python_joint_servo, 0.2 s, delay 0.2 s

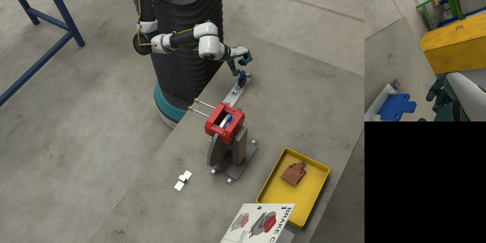R joints 5 29 120 60 -80 -77, 452 -234 870, 50 -2 -87, 5 100 0, 18, tips 17 24 107, 17 70 108, 6 43 74, -10 40 66, -21 39 60. Torso joints 346. Base. Camera 853 -1031 1950, -38 37 -85, 82 55 -13
arm.servo_j([0.084, 0.510, 2.094, 1.050, -1.399, -1.339])
arm.gripper.move(0.018)
arm.move_thumb(0.017, 0.024, 0.107)
arm.move_index(0.017, 0.070, 0.108)
arm.move_middle(0.006, 0.043, 0.074)
arm.move_ring(-0.010, 0.040, 0.066)
arm.move_little(-0.021, 0.039, 0.060)
torso.move(0.346)
base.move(0.000, 0.000, 0.000)

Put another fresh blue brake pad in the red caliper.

arm.servo_j([0.083, 0.498, 2.086, 1.055, -1.410, -1.375])
arm.move_middle(0.006, 0.044, 0.073)
